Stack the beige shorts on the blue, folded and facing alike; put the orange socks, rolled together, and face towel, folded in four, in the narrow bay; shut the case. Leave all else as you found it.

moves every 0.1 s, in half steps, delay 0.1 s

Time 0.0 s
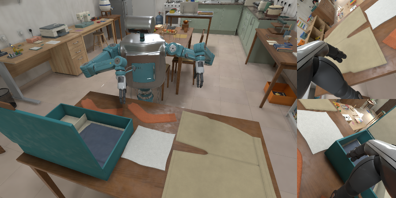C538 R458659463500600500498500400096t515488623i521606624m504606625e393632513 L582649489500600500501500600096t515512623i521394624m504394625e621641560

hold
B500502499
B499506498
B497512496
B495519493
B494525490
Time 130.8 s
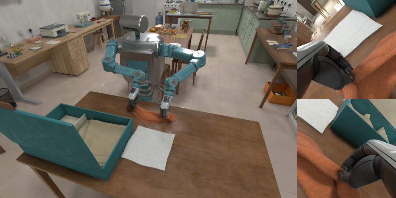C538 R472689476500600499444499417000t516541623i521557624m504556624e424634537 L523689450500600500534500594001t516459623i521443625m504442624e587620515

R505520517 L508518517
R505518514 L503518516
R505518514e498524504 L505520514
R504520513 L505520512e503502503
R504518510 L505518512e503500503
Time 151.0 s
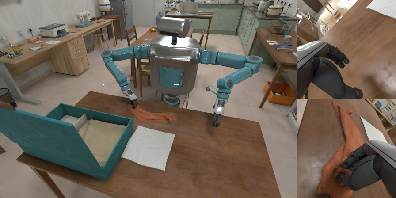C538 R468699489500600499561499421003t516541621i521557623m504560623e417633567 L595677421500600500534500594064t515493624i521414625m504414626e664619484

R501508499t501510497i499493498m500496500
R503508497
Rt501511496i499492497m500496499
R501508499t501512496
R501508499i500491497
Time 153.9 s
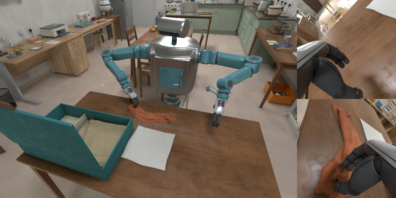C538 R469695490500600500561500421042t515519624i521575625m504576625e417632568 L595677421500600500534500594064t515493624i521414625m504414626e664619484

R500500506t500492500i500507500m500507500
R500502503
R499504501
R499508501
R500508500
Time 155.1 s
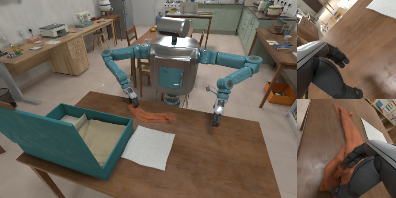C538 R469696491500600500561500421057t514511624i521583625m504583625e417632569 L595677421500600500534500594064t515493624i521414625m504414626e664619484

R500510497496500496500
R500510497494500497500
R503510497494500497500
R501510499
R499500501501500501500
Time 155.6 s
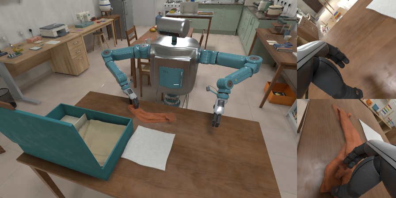C538 R469698490503600496561495421057t514510624i521583625m504581625e417633570 L595677421500600500534500594064t515493624i521414625m504414626e664619484

R499500501504500502500t501501500m500503501
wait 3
Rm501502500
Rm501503500
R500504500
R500506500m500502501
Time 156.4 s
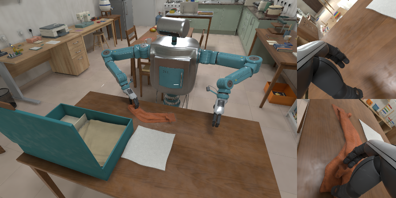C538 R469698490503600497561496421057t515511624i521583625m505583625e417633570 L595677421500600500534500594064t515493624i521414625m504414626e664619484

hold
R500506500t500503500i500498500m499498501
Rt500504500i500497500m499500500
R501506499t500510500i500494500m500498500
R501506499t500504500i500497500m500496500
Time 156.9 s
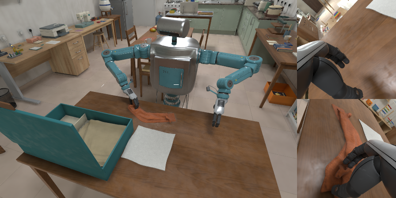C538 R469698490503600496561495421053t515513624i521580625m504582625e417633570 L595677421500600500534500594064t515493624i521414625m504414626e664619484

R503506497t500505500i500497500m500498501
Rt501511498i500492499m500495500
R501506499t501519496i500487498m500493499
R501506499t501518496i500487498m500492499
R501506499t501513497i500490498m500492499
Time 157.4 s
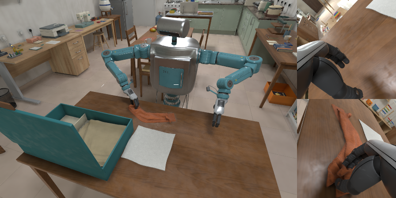C538 R470698489503600496561495421027t516530622i521568624m504575624e417633569 L595677421500600500534500594064t515493624i521414625m504414626e664619484

R501506499t500508499i499493499m500492500
R500506497t500506499i499495499m500493500
R500506497t500505499i500495499m500494500
R501506499t500505498i500495499m500494500
R501506499t500506498i500495499
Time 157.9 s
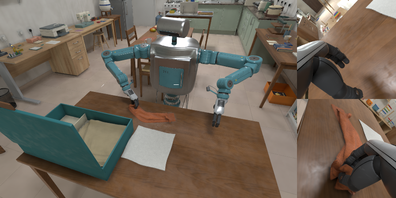C538 R471699488503600496561495421007t516540620i521559622m504565623e418634568 L595677421500600500534500594064t515493624i521414625m504414626e664619484

R501506499i500495499m500496500
R500506497t501507498i500495499m500496500
R500506497i500494499
R501506499t501508497m500496500
R501508499t501509497i500493498
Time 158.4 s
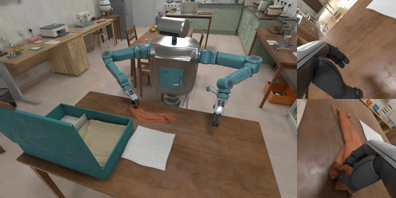C538 R471699488503600496561495421004t516540621i521557623m504561623e418634567 L595677421500600500534500594064t515493624i521414625m504414626e664619484

R501506499m500497500
R500506497t501510497m500497500
R502506496i499493498
hold
R501506499t500511496i499492497m500498500
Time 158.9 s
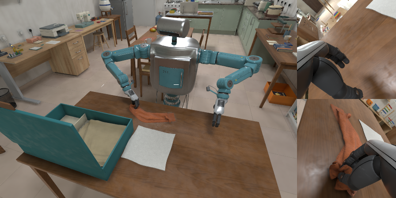C538 R472699487503600497561496421003t516540622i521557624m504558623e418634566 L595677421500600500534500594064t515493624i521414625m504414626e664619484

Rm500498500
Rt501512496i500492497
Rm500498500
hold
Ri499491497m500497500
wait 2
Rt501513496
R500500500500500500500t501513495
R500494497506500503500i500490496
R500486497514500509500t501514495m500497499
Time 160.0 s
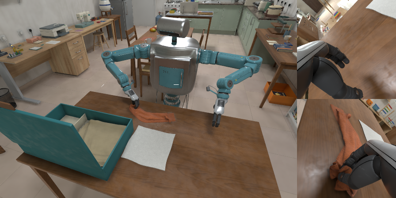C538 R472698487503600496561496421002t516540622i520556624m504557623e418634566 L595677421500600500534500594064t515493624i521414625m504414626e664619484

R502476496518500514500
R504470496519500515500
R504472496519500515500m501496499
R503476494519500515500
R505478490520500517500
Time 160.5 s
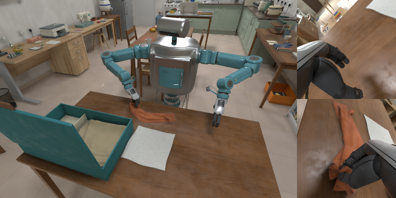C538 R472693487492599511560514421001t516541623i521556624m504557624e419632557 L595677421500600500534500594064t515493624i521414625m504414626e664619484

R508480488524500521500i500489496m500496498
R512482486527500521500t501514494
R514484482529500523500
R517486480529500523500m500496499
R518490478529500523500
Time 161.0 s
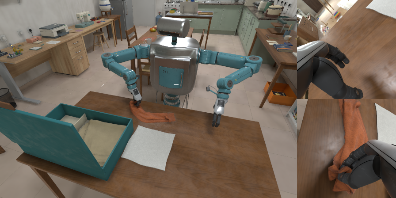C538 R474687484476591533556541428001t516540623i522556624m504556624e425628539 L595677421500600500534500594064t515493624i521414625m504414626e664619484

R518494478529500523500
R517496477529500523500t501515494e560482424
R518498478526500523500
R517500480524498521500
R515504481523498520500
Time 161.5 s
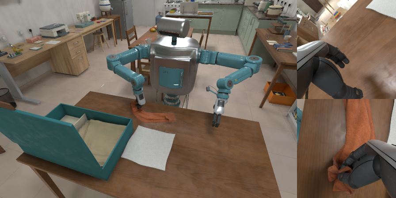C538 R477685479459573555544568442000t516540623i522555624m504556624e439624519 L595677421500600500534500594064t515493624i521414625m504414626e664619484

R515506481523500520500
R517508480523500520500
R517508480525500518500
R515510481525500518500
R515512481523498520500
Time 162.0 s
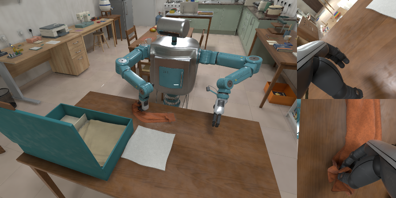C538 R481686475448551569531586460000t516540623i522555624m504556624e456626506 L595677421500600500534500594064t515493624i521414625m504414626e664619484

R512510486518498516500
hold
R500500497
hold
hold
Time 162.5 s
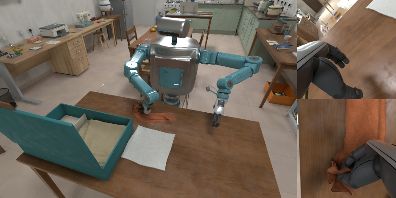C538 R483687472443536574522593471000t516540623i522555624m504555624e469629501 L595677421500600500534500594064t515493624i521414625m504414626e664619484

R506502492490500492500
R511504482481500485500
R512504481477500480500
R511504482477500480500
R508502485475500482500
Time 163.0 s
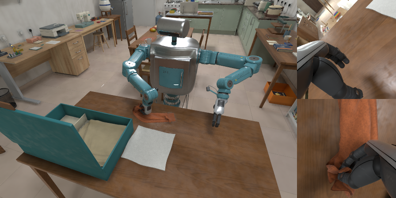C538 R485688469447549569530587461000t516540623i522555624m504555624e465628502 L595677421500600500534500594064t515493624i521414625m504414626e664619484

R506500489477500483500
R505500493486500488500t500510496i499493497m500498499
R503500494495500494500t499500500i499500500m500502501
R503500497497500497500t499493501i499505501m500505501e499492501
R501496499t499492502i500505501m500505501
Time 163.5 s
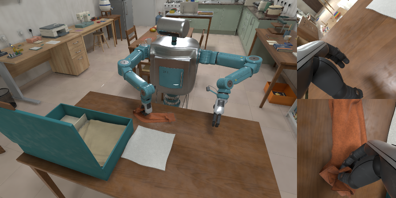C538 R487689466454565560540576449001t516540623i521556624m504556624e458628505 L595677421500600500534500594064t515493624i521414625m504414626e664619484

R501496499t499489502i500508501m500507501
R503498497499500499500t500495500i500503500m500503500
R504498496t500494500i500506500m500506500
R503498494497500497500t500499500i500501500m500501500
R505498493492500494500t500496500i500505500m500504500
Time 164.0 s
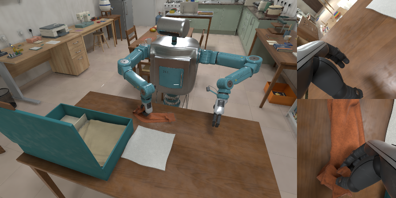C538 R488688465454566559541575448019t515530624i521563625m504564625e458626505 L595677421500600500534500594064t515493624i521414625m504414626e664619484

R508500490486500491500t500498500i500502500m500502500
R511500488484500488500t500496500i500504500m500503500
R514502482484500485500t500498500i500502500
R515502481484502485500t500497500i500502500m500502500
R514502482484500488500i500502500m500502500
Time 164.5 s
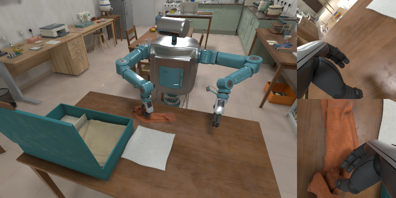C538 R490688462461576551547564440028t515525624i521569625m504568625e454627507 L595677421500600500534500594064t515493624i521414625m504414626e664619484

R514498482482500486500m500502500
R514494482481500485500t500498500i500502500m500502500
R512494484481500485500
R511492485482500486500t500498500i500502500m500502500
R509490489481500485500
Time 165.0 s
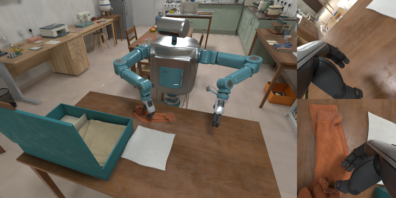C538 R494688456471588538554548430034t515523624i521571625m504571625e450628510 L595677421500600500534500594064t515493624i521414625m504414626e664619484

R506488495481500485500t501498500i500502500m500502500
R501486499481500485500t501496500i500503500m500503500
R500482503481500485500t500497500i500502500m500502500
R498478507481500485500t500495500i500504500m500504500
R495474510482500484500t500498500i500502500m500502500e461496535
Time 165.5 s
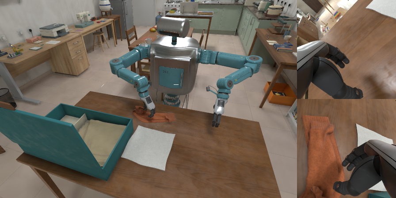C538 R496685454483596522559527424041t515519624i521575625m504574626e442629516 L595677421500600500534500594064t515493624i521414625m504414626e664619484

R494470514482500484500t500495500i500505500m500505500
R492470515482500486500
R495480513489500491500
hold
hold
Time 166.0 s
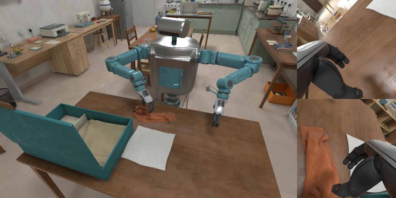C538 R495678457495600506561508421051t515514624i521580625m504580626e433629525 L595677421500600500534500594064t515493624i521414625m504414626e664619484

hold
hold
R476500521492498494500t500501500i500499500m500499500
R454500544484498488500t500502500i500497500m500497500
R443500557480498483500t500505500i500498500m500498500
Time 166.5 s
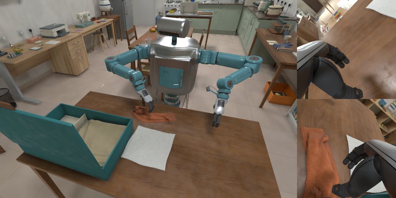C538 R494678458497600505561506421052t515514624i521580625m504580626e431630528 L595677421500600500534500594064t515493624i521414625m504414626e664619484

R446500554480498483500t500502500i500498500m500498500
R451500550480496483500t500503500i500498500m500498500
R455502549481496482500t501508499i500494499m500496499
R457506547482496484500t500501500i500499500m500499500
R458512546484498485500t500505499i500496499m500497499
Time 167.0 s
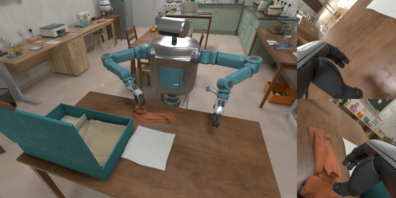C538 R481678472511598486562482424042t515519624i521576625m504576625e419633556 L595677421500600500534500594064t515493624i521414625m504414626e664619484

R461518546484498485500t500498500i500500501m500499500
R462524545484498485500i500501500m501500500
R465530542484496485500i500500501m500500501
R468532537485496487500
R476532527485498487500t500504500i500497500m500499500
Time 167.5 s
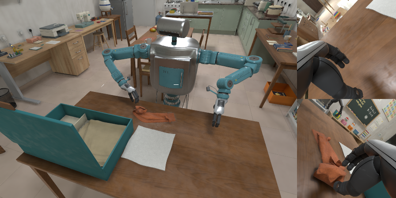C538 R471683483525592471560462430040t515520624i521575625m504575625e418633577 L595677421500600500534500594064t515493624i521414625m504414626e664619484

R484530518485498487500t500501501i500499500m500499500
R491528508
R499526499m500499500
R507524493
R510524491
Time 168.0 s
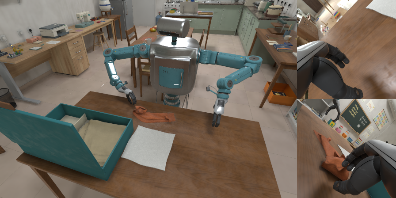C538 R468690487533587463557451435038t515521625i521573626m504573626e418636583 L595677421500600500534500594064t515493624i521414625m504414626e664619484

R509520489
R511514488
R511508488
R512504486e499502484
R513502485e499502482
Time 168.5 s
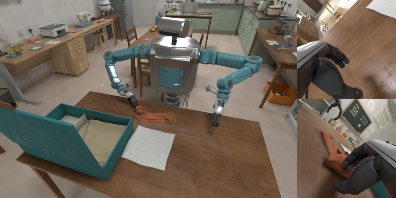C538 R470695484533587463558451435038t515521625i521573626m504573626e419640579 L595677421500600500534500594064t515493624i521414625m504414626e664619484

R515500484e499504482
R518502484499500499500e501506480
R518500481e500502479
R518500481e501504475
R518500481e501506477
